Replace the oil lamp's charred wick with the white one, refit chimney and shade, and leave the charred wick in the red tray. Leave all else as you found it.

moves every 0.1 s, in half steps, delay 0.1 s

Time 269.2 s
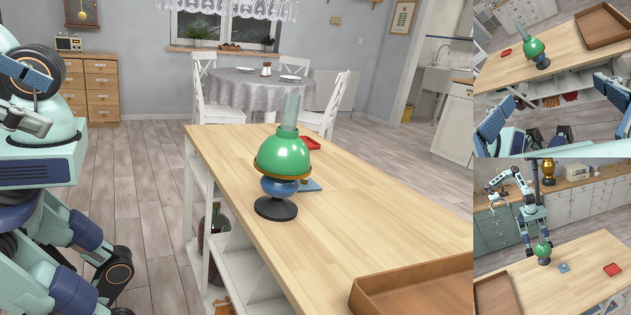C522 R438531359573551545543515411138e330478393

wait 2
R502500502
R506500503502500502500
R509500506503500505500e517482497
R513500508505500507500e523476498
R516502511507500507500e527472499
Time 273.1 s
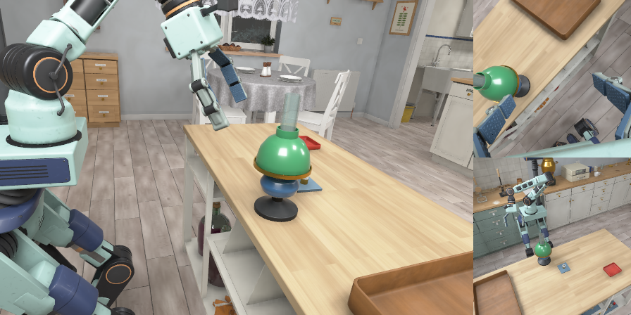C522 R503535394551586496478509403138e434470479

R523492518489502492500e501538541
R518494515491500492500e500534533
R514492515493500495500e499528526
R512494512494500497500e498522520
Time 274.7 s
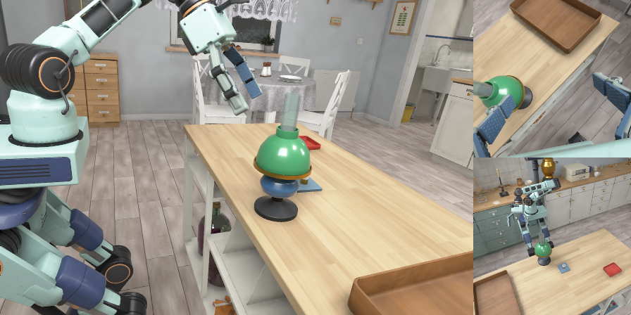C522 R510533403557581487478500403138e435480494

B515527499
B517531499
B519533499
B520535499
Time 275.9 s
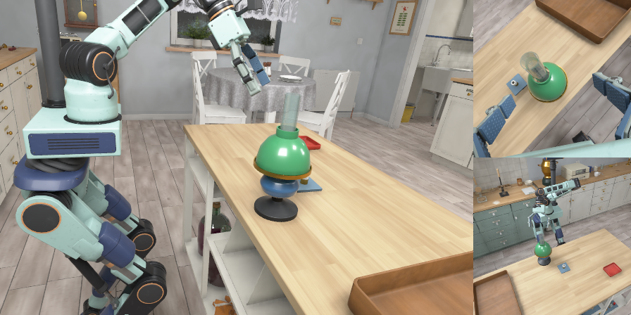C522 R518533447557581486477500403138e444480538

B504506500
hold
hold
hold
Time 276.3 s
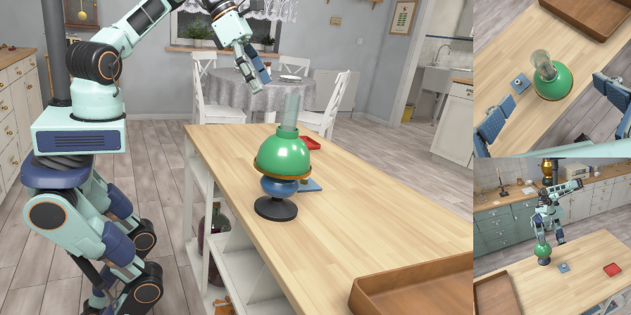C522 R519533449557581486477500403138e444480539

hold
hold
R516520501
R533542500500500500460
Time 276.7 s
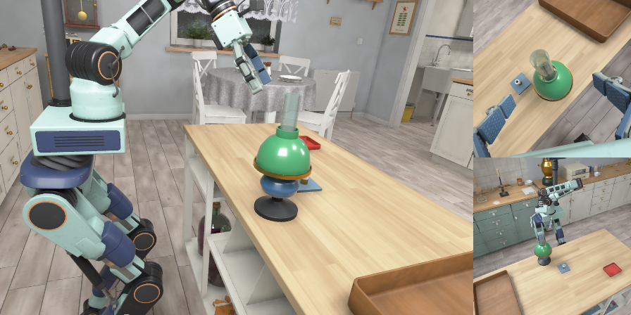C522 R520534449557581486477500403138e445480539

R543556500500500500460
R545560500500500500460
R542554502500500500460e531524496
R538548501500500500462e531526498
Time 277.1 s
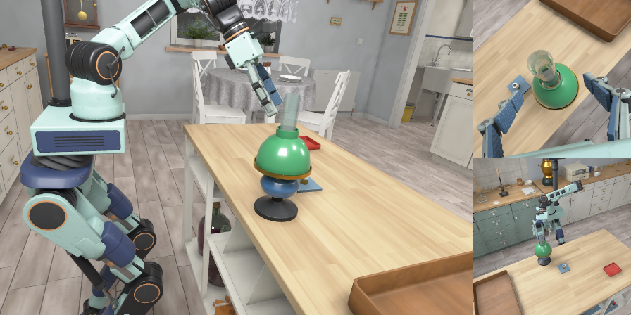C522 R530546449556582487477500403099e451484538

R531542498
R525538494
R520530493
R513520496
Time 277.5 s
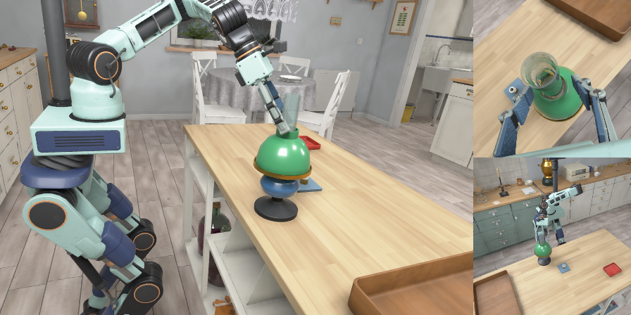C522 R536555448556582487477500403076e457487536

R506510499
hold
hold
R500500500500500500470
hold
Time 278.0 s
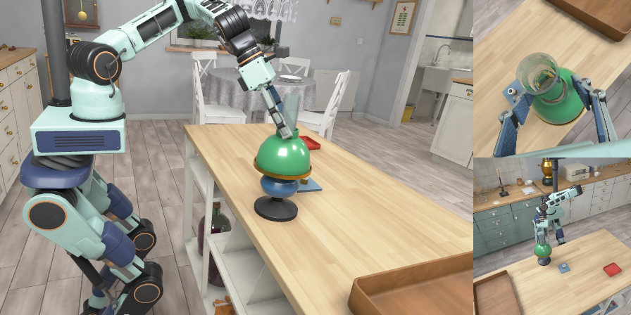C522 R536556448556582487477500403076e458488536

hold
hold
hold
hold
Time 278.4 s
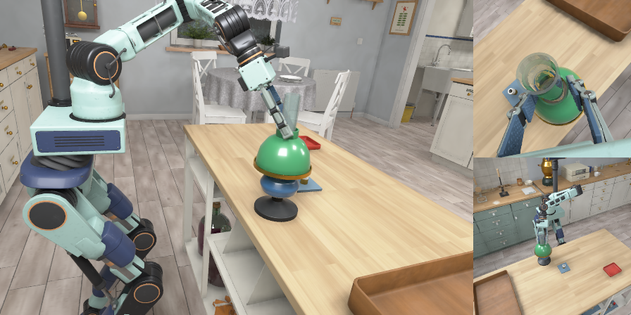C522 R536556448556582487477500403057e458488536

hold
hold
R500478500
R500460500e491492502
R500456500
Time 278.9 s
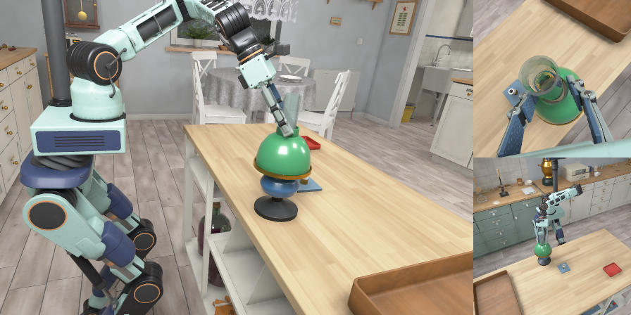C522 R536552448556582487477500403057e457487535

R500464500
R500478500
hold
hold
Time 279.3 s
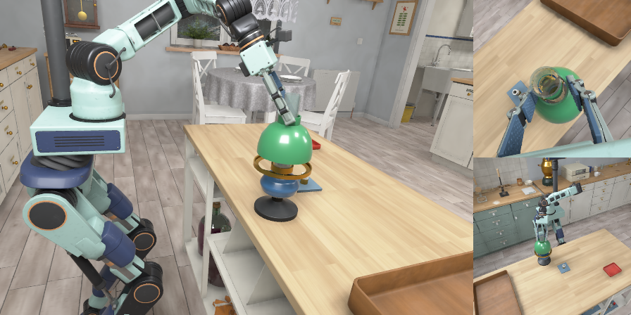C522 R536547448556582487477500403057e456485535

hold
R500464500
R500428500e486482497
R498402500e485476493
R502392500e484472489
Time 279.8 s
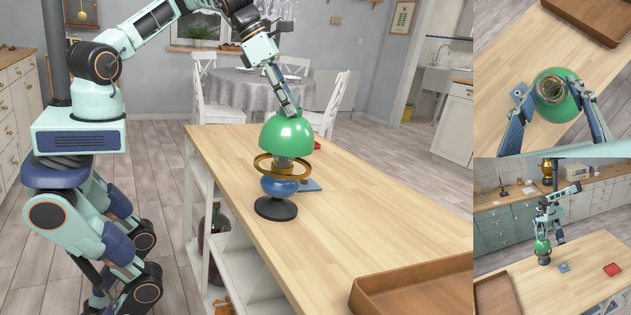C522 R536537448556582486477500403057e454482534

R502384498500500498500e487468483
R503388494e492468476
R510390481500502498500e503466464
R519396465500504498500e515466450
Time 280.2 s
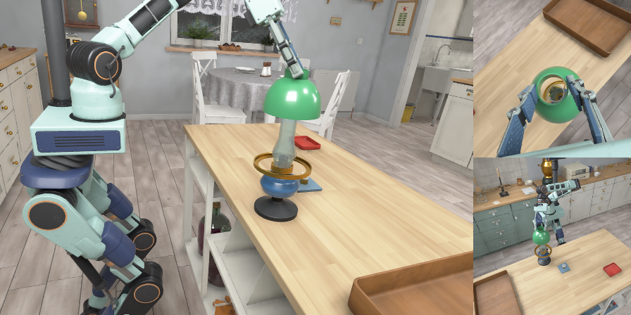C522 R537513447556582486476500403057e453475528

R530412445500504498500
R540436428498504498500
R545480419498504498500
R545524419500506498500e550508438
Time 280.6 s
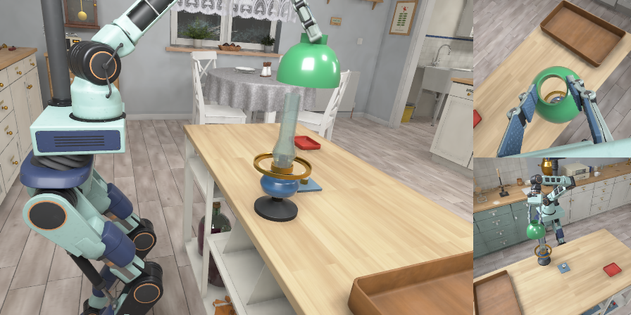C522 R544497435555582484473499404057e460469513

R540560426500506498500e549524456
R534584435498506498500e544530471
R528596448498506498500e540534483
R524602456500506500500e539538487
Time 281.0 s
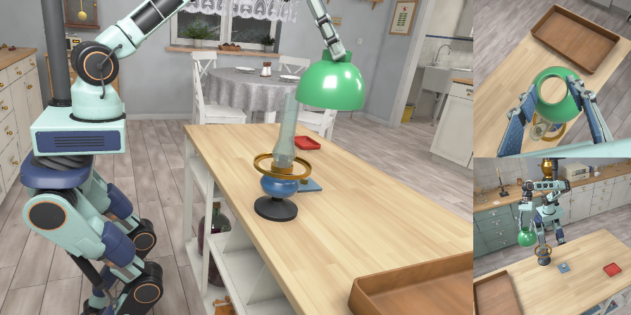C522 R552510419555581482469500405057e470475505

R521608461500506500500e537540488
R517610464500506500500e534542492
R514610468500508500500e534544494
R513612472e534548492
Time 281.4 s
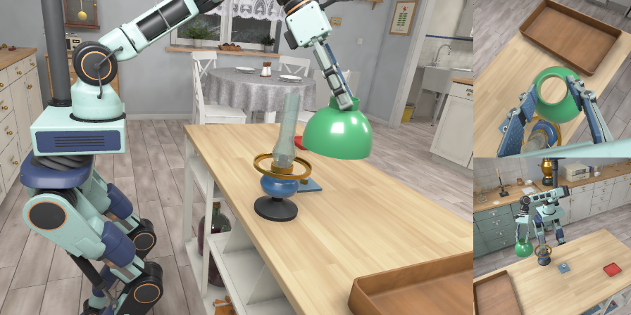C522 R557533411555581480465500406057e478484502

R511612476498506500500
R508610477498506500500
R508612481500506502500e530552491
R507614483500506502500e530558491
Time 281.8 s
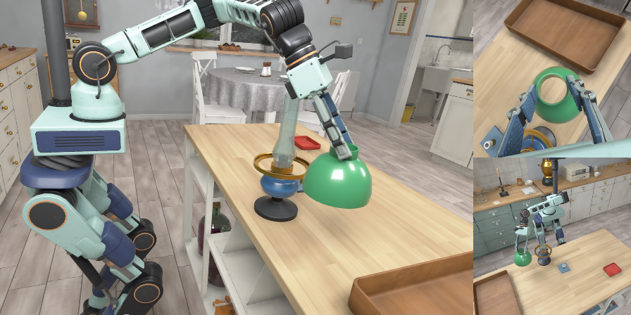C522 R560556405554581478462500408057e484494500

R504614487500506500500e526558493
R502610488500506500500e522554492
R499594492e518546493
R500574498e513538496
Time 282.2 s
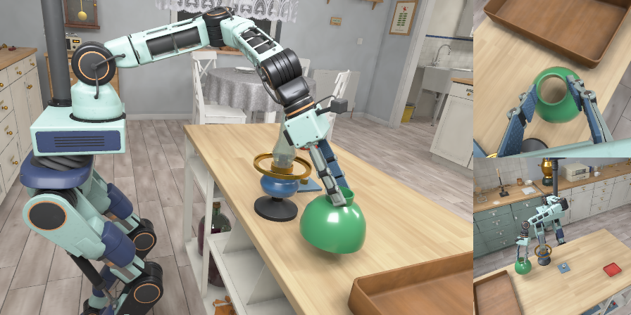C522 R561581402552582476458500409057e489506498

R498550502e508528499
R498530502500502500500
R498512500
hold
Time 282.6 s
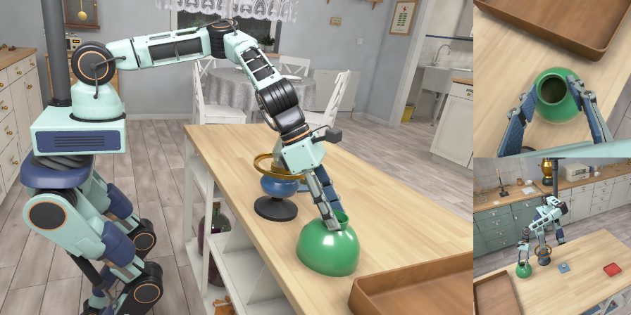C522 R561590402553581475457500410057e491510497

hold
R500504500500500500516
hold
hold
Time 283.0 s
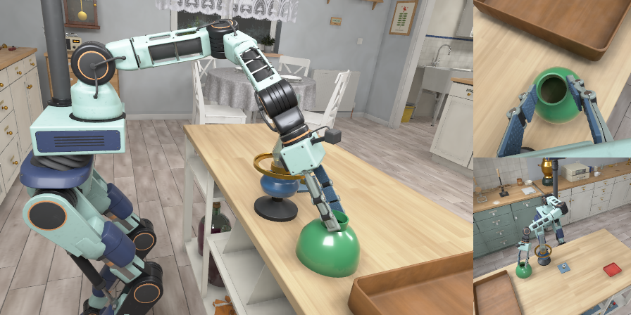C522 R561591402553581475457500410065e491510497

hold
hold
hold
R500466502500498500500
R499430504e489464504
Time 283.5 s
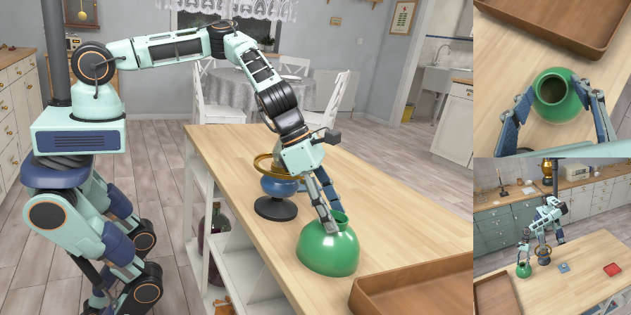C522 R561590402552581475457500410073e490508497

R495404507500496500500e482450507
R490396512500494500500e478444510
R485390518500494500500e473440513
R479392525500494500500e468442519
